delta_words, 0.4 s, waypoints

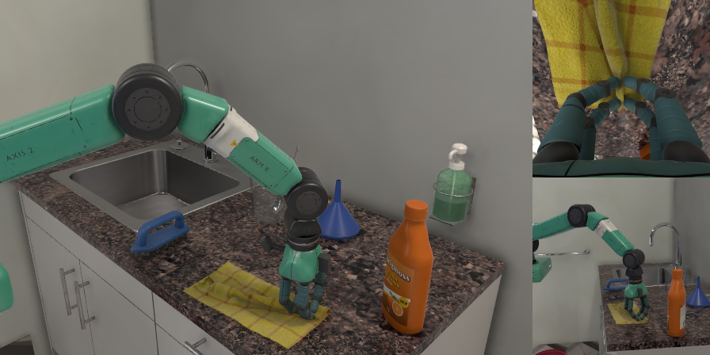R 73 616 804, 3 100 5, 50 -6 87, 4, tips 19 -9 146, 18 11 146, -18 11 146, -18 -9 147. Camera 636, 0 39 92, 100 -1 0

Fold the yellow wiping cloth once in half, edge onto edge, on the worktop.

R left 2 up 13 near 2 close 4t500507500i500494500m500494500r500508500
